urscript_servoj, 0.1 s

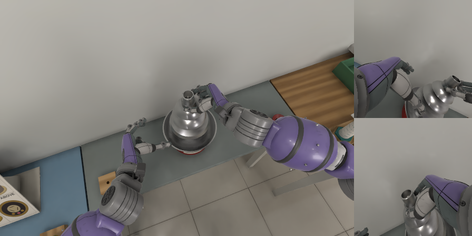R joints 131 19 -79 82 -129 55 -65, 703 88 302, 31 76 -57, 93 -38 0, 23, tips 15 20 124, 15 72 125, 6 45 63, -10 42 56. L joints 132 69 -82 116 55 -53 120, 623 209 288, 52 -67 -53, -78 -63 3, 93, tips 15 7 124, 24 -101 125, 7 -101 125, -10 -40 66. Torso joints 282. Base. Camera 377 139 825, 47 -1 -88, -16 -98 -8
servoj([2.2850, 0.3324, -1.3868, 1.4293, -2.2555, 0.9551, -1.1348]) # right
rq_move(193) # right
set_thumb([0.015, 0.020, 0.124]) # right
set_index([0.015, 0.072, 0.125]) # right
set_middle([0.006, 0.045, 0.063]) # right
set_ring([-0.010, 0.042, 0.056]) # right
servoj([2.3086, 1.2002, -1.4347, 2.0332, 0.9518, -0.9304, 2.0986]) # left
rq_move(7) # left
set_thumb([0.015, 0.007, 0.124]) # left
set_index([0.024, -0.101, 0.125]) # left
set_middle([0.007, -0.101, 0.125]) # left
set_ring([-0.010, -0.040, 0.066]) # left
set_torso([0.282])
set_base([0.000, 0.000, 0.0000])

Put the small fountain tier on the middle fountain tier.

servoj([2.2869, 0.3320, -1.3861, 1.4284, -2.2532, 0.9562, -1.1364]) # right
rq_move(191) # right
set_thumb([0.015, 0.019, 0.124]) # right
set_index([0.015, 0.073, 0.125]) # right
rq_move(6) # left
set_thumb([0.015, 0.008, 0.124]) # left
set_index([0.024, -0.102, 0.125]) # left
set_middle([0.007, -0.102, 0.125]) # left
